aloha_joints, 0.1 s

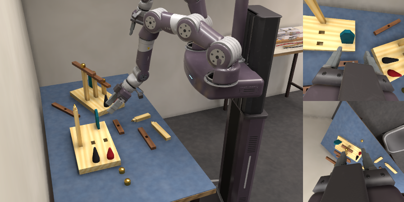R joints 35 14 -9 137 -1 19 76, 353 -397 364, 27 -20 -94, -89 31 -33, 48. L joints -42 63 13 92 60 -37 -15, 508 -63 114, 69 7 -72, 11 -99 0, 70. Torso joints 811. Base. Camera 436 1234 845, -9 -87 -48, -99 10 -1
[-0.739, 1.098, 0.226, 1.603, 1.048, -0.645, -0.265, 0.74, 0.614, 0.239, -0.160, 2.384, -0.014, 0.330, 1.323, 0.51, 0.811, 0.000, 0.000, 0.000]

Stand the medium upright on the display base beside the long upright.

[-0.742, 1.064, 0.245, 1.622, 0.892, -0.477, -0.253, 0.74, 0.614, 0.239, -0.160, 2.385, -0.013, 0.330, 1.322, 0.51, 0.811, 0.000, 0.000, 0.000]
